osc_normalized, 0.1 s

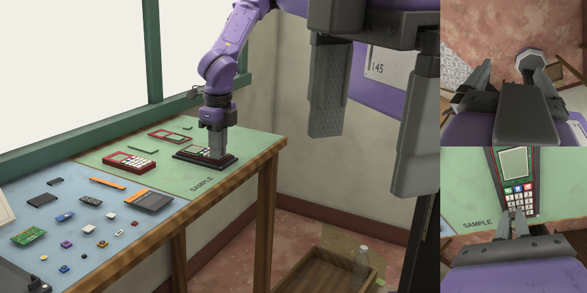R 368 -311 38, 0 0 -100, -76 -65 0, 13. L 462 362 325, 0 0 -100, 0 -100 0, 94. Base. Camera 640 590 432, -27 -89 -37, -96 29 1

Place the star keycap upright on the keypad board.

[0.000, 0.000, 0.000, 0.000, 0.000, 0.000, 0.40, 0.000, 0.000, 0.000, 0.000, 0.000, 0.000, -1.00, 0.000, 0.000, 0.000]
